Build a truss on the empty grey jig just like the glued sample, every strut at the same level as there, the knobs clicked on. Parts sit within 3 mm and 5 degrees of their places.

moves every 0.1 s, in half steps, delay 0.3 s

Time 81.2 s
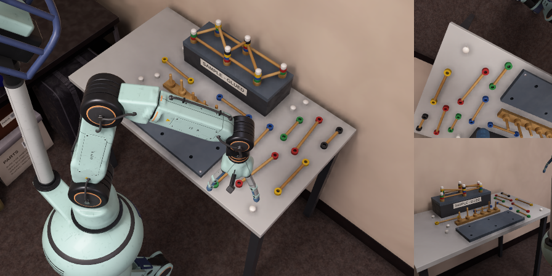C556 R519811419499600500429499570142t500418647i571541647m429541647e437719423

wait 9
Rt500501500i499500500m501500500
R499500506t500512500i490494500m510494500
R498500511500502500500
R499500521t500511500i491495500m509495500
R497500532500504500500t500507499i491495499m509495499
R495500546500506500500t500506500i491495500m509495500
R495502556500506500500t500505500i491495500m509495500
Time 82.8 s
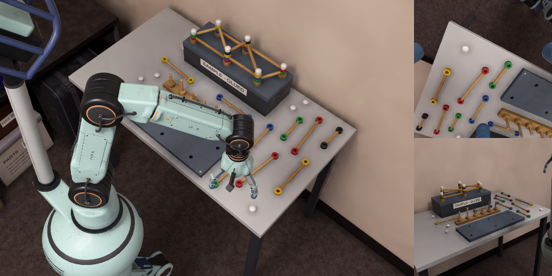C556 R518811420499600500430499571126t500429647i562535647m439535647e437719424

R494506568500508500500t500506500i490494500m510494500
R492512579501510502500t500507500i490494500m510494500
R492516589503512500500t500508500i490494500m510494500
R493520593502512499500t500508500i490494499m510494499
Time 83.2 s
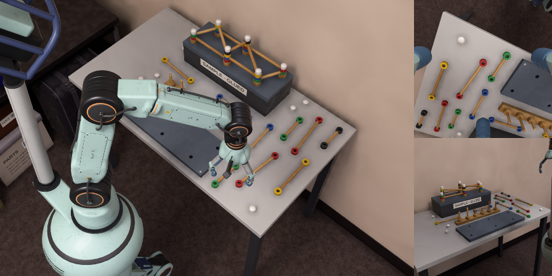C556 R517811431499600499433500574107t500436647i552530647m448530647e436719425

R492526592502510499500t500508500i490494495m510494495
R492530594503512500500t500508500i490494491m510494491
R492536594503512500500t500508500i489494487m511494487
R492540592501510502500t500511494i496498494m504498494
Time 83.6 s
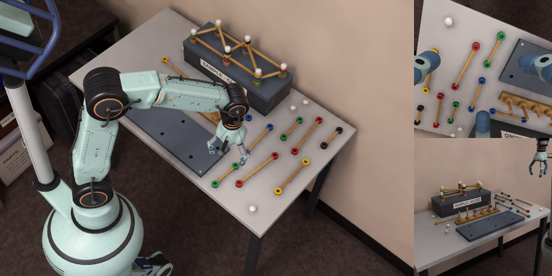C556 R515815450500600499439500579082t500446647i540523646m460523646e437720429

R492546594500512500500t500512491i497498494m503498494
R492550594502512499500t500512488i498499497m502499497
R490554593503512500500t500511493i496498498m504498498
R490554593503512500500t500512498i488493493m512493493
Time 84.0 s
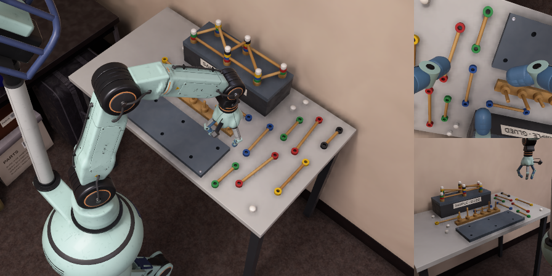C556 R513823471499600499446500584057t500457644i529517635m471517635e442723435

R493554593502510499500t500499501i499500500m501500500
R493556593502510499500t500499497
R493556593503512500500i506503503m494503503
R492554592503512500500
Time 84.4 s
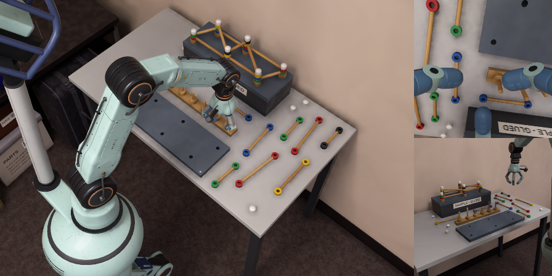C556 R510835492499600499455500589037t500472636i522513631m478513631e449729446

R491554587502510499500
R492554582502510499500
R495550572503510500500
R498544560503508500500
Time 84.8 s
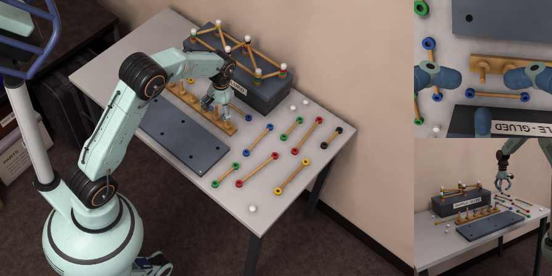C556 R508847512499600499462501593045t500469633i526515633m474515633e455738459

R496538548502506499500
R496532538502504499500
R499526526
R501520514500502500500
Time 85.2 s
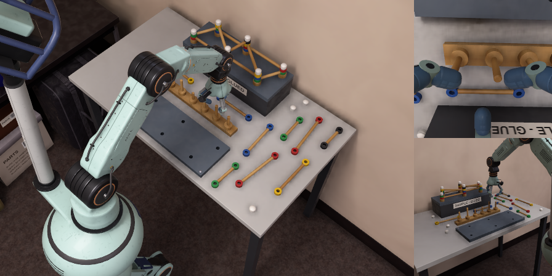C556 R506858527499600499469500595046t500469632i527515633m473515633e459749470

R499512506
R498508501
hold
hold
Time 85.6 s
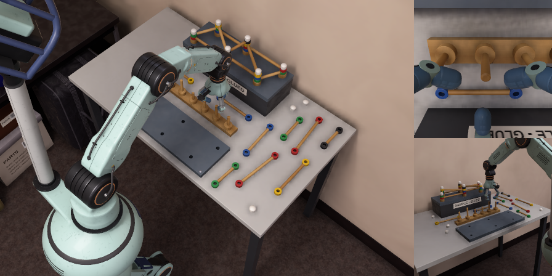C556 R506863532499600499471501596046t500469632i527515633m473515633e460754474

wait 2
R500502503
R500520503502498499500
R500544503
R500568503
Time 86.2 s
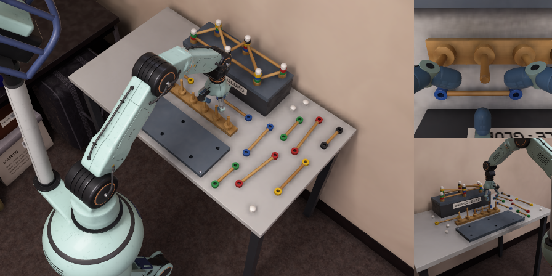C556 R506864532499600499471500596046t500469632i527515633m473515633e460755475

R498580501
R500574500
R500560500
R500540500
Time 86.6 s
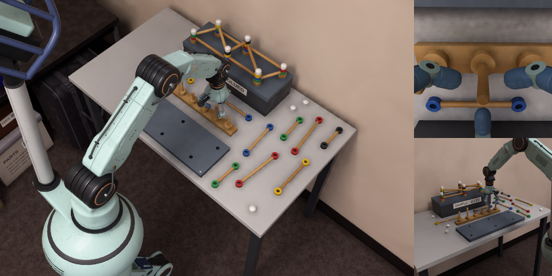C556 R506875533500600500470500595046t500469632i527515633m473515633e462759477

R500526500
R500512500
hold
hold
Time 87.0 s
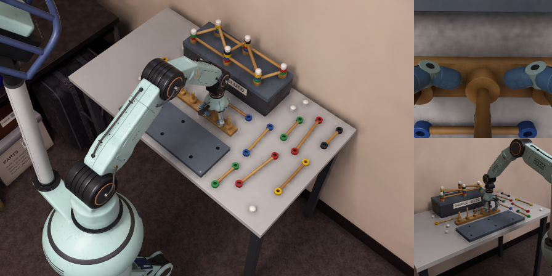C556 R505887533500600500470500595046t500469632i527515633m473515633e465767481

hold
R500502500498500501500t500511500i489494500m511494500
R500504500
Rt500511500
Rt500504498i495497496m505497496
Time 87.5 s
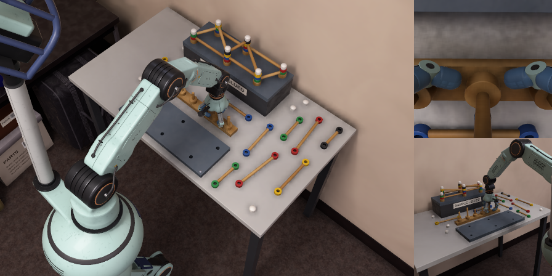C556 R505888533500600500470500595046t500469632i527515633m473515633e465768481

Rt500510493i485492488m514492488
Rt500517487i477487479m523487479
Rt500518487i477486479m523486479
R500494500i477487480m523487480
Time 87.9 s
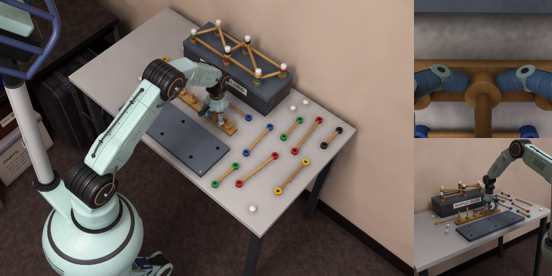C556 R505888533499600499470500595029t500478633i520511633m480511633e465769481

R500488500
R500480500t500517488i477486480
R500474500
R492472496
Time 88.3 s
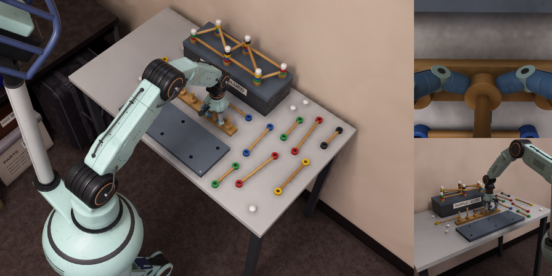C556 R505887533499600499470500595028t500479632i519511632m481511632e465768481

R481476492
R462480486
R445486481
R424492480
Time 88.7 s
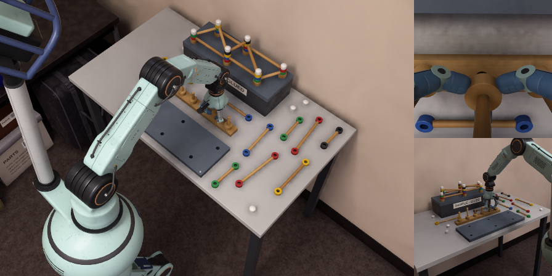C556 R504882532499600500470500595028t500479632i519511632m481511632e464765480

R409496484
R411498492
R417500500
R434502505
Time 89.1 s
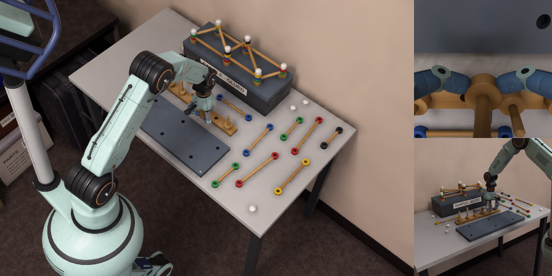C556 R491879528500600500470500595028t500479632i519511632m481511632e458756478

R452506506
R472514503
R488516501
R497510502
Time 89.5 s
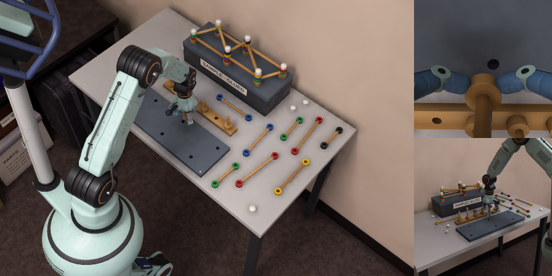C556 R474880528500600500470500595028t500479632i519511632m481511632e450750478

hold
R500500500
hold
hold
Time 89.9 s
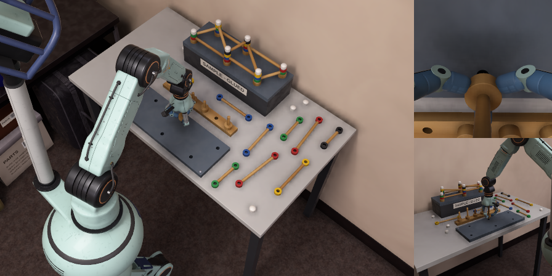C556 R472882528500600499470501595028t500479632i519511632m481511632e449751480

R502504499497500500500
R502506499494500499500
R500508500
R500510500
R500512500
R500512500
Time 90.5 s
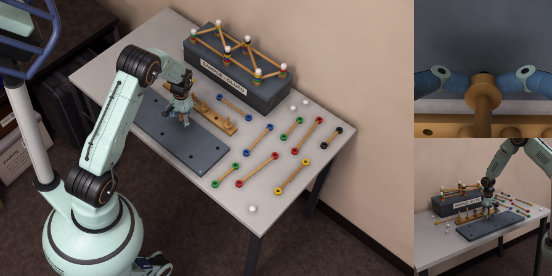C556 R472883528500600497470502595028t500479632i519511632m481511632e449752481

R500512500
R500510500t500517487m523486481
R500510500
R500510500
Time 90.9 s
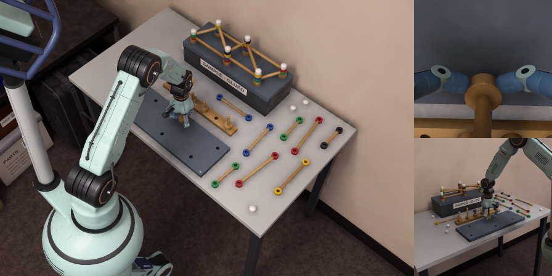C556 R472885528500600497470503595028t500479632i519511632m481511632e449754482

R500510500
hold
hold
R500500500t500514491i482489486m518489487
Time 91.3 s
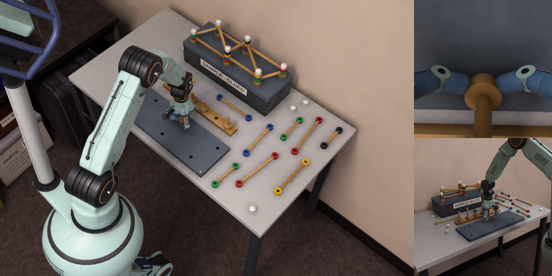C556 R472888528500600497470503595028t500479631i519511632m481511632e450755483

Rt500505497i493496496m507496496
Rt500499500i501500500m499500500
R500498500t500497500i503501500m497501500
R500490500t500495500i504502500m496502500
R500478500t500491500i507504500m493504500
R505454504
R513436513t500496501
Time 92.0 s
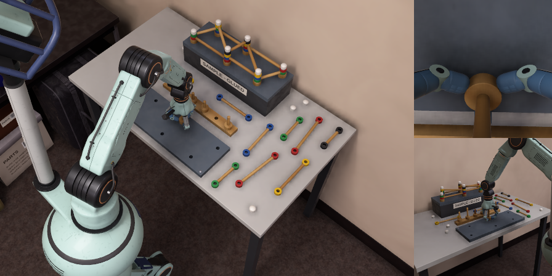C556 R472888528500600497470503595031t500477632i521512632m480512632e450755483

R519440525m499501501
R528454539501500502500
R534474557503500500500
R535490569i499500500
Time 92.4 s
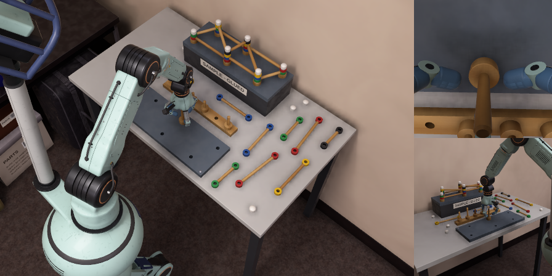C556 R473878529500600497470503595046t500468632i527515632m473515632e448750479

R525502572
R515510566503500500500
R508528554
R503548540
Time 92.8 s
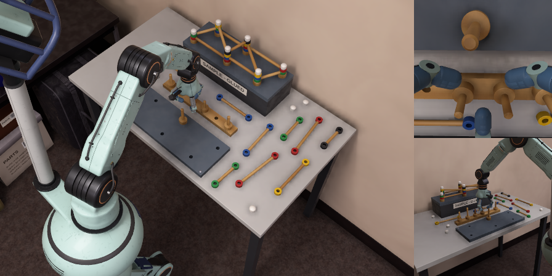C556 R480872541500600498470502595046t500469633i527516632m473515633e450754482

R501558522
R500556510
R500540503
R500526500
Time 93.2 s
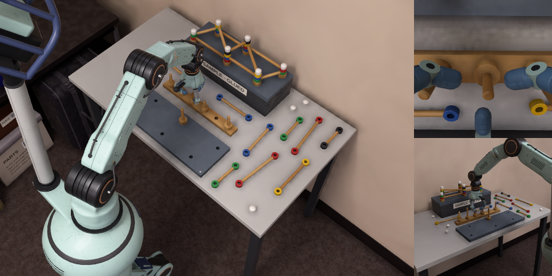C556 R482878554499600499470501595046t500469633i527516632m473515633e451766489

R500512500502500499500
hold
hold
hold
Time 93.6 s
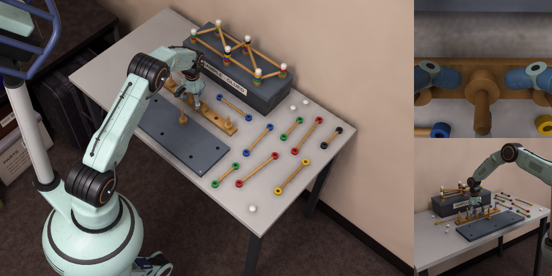C556 R482887555499600499470501595046t500469633i527516632m473515633e452773492

R502502499t500510500i490494501m511494500
hold
R499502498t500507500i491494500
Rt500500499i498499499m502499499
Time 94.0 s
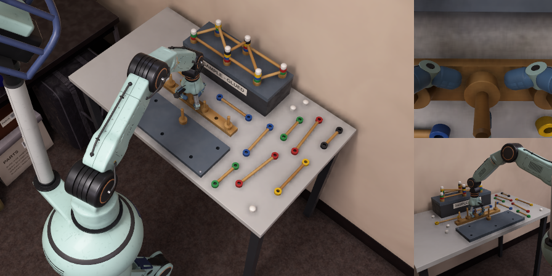C556 R482888555500600499470500595045t500469633i526515632m474515633e452773492

Rt500505496i490494493m510494493
R500502500t500514491i481489484m520489484
R500500500t500519487i474485477m526485476
R500492500t500518488i475486479m525486478
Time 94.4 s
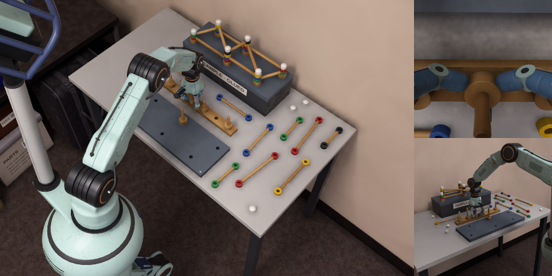C556 R482888555500600500470500595030t500476633i520511634m481511634e452773492

R500484500
R500474500
R499468498
R492472496500502500500
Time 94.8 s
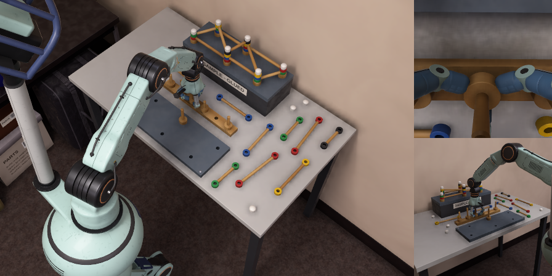C556 R482887555500600499470500595028t500477632i519511632m482511632e452772492

R481482495500508500500
R460492490500514500500
R441498485500520500500
R420500481500528500500
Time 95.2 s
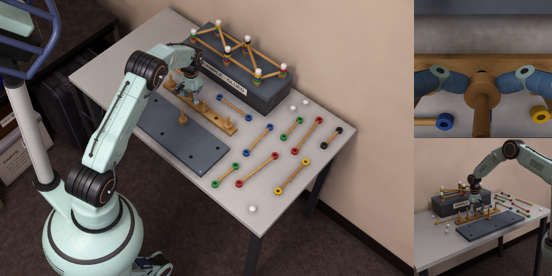C556 R480881554500600500471500596028t500477632i519511632m482511632e451768490

R406500479500532500500
R399500479498534501500
R393500481500538503500
R393500486500538503500
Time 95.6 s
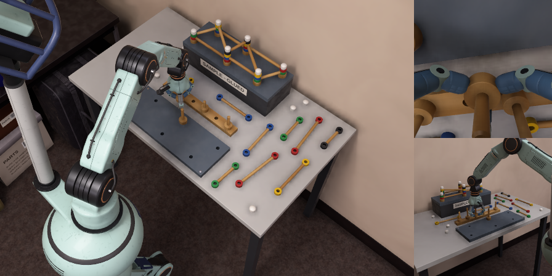C556 R466881550500600500489500599028t500477632i519511632m482511632e445761489

R392500490498538501500
R395500494500536500500
R399500496501534502500
R413500498500528503500
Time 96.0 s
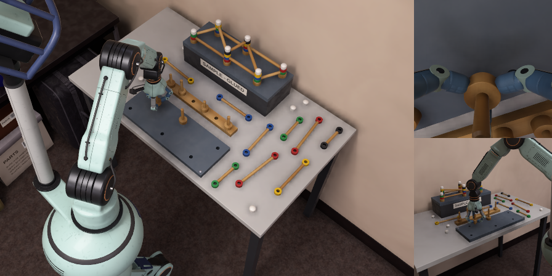C556 R442881546500600500517500599028t500477632i519511632m482511632e434754488

R429500499498524501500
R453502501500516500500
R473506501501510502500
R488508501
